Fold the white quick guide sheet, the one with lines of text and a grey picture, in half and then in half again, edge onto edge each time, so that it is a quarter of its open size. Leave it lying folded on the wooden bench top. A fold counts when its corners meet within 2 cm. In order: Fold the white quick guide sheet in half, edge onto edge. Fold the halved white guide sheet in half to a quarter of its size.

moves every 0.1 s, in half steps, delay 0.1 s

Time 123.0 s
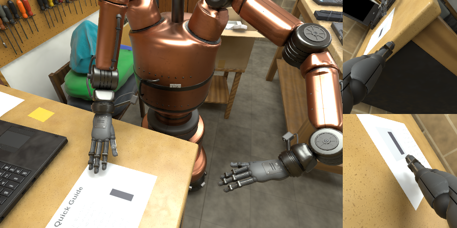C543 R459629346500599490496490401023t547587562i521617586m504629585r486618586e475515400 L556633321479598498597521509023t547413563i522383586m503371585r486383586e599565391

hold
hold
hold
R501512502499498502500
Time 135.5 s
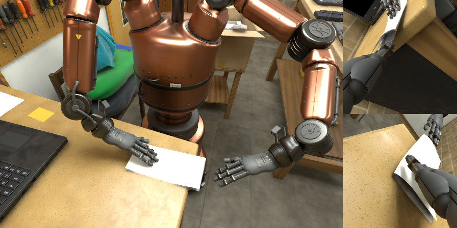C543 R474633345507600497595492470025t547587562i521620582m504631583r485621583e454529397 L552638327479598496596521518024t547413563i522383586m503371585r486383586e605566397

L466528508
L456506514
L460490513e504494501
L472480508
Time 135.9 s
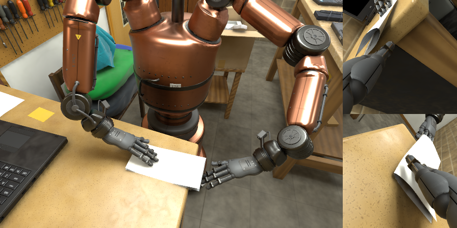C543 R474633345507600497595492470025t547587562i521620582m504631583r485621583e454529397 L544641329480598496596521518024t547413563i522383586m503371585r486383586e604568396

L484466505
L489458503500502500500
L487454500500506500500
L480454498500512500500
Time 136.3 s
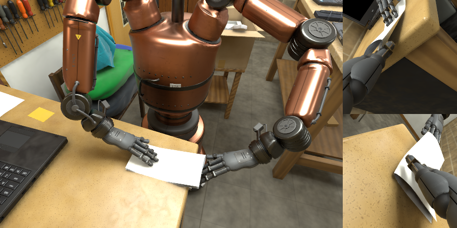C543 R474633345507600497595492470025t547587562i521620582m504631583r485621583e454529397 L541633330480598497597521516024t547413563i522383586m503371585r486383586e605562396

L473450498501514496500
L468446501502514492500
L459442504500514492500
L448444507500514492500
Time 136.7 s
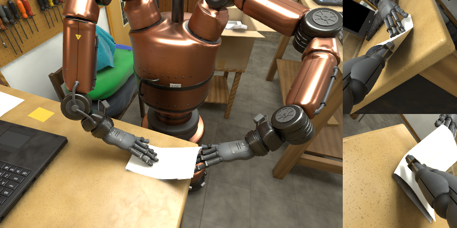C543 R474633345507600497595492470025t547587562i521620582m504631583r485621583e454529397 L534621330484599499599516506024t547413563i522383586m503371585r486383586e603552391

L438450510501514490500
L429460512500512487500e462458467
L425474513500512487500e456468468
L426488515501510490500e453478469
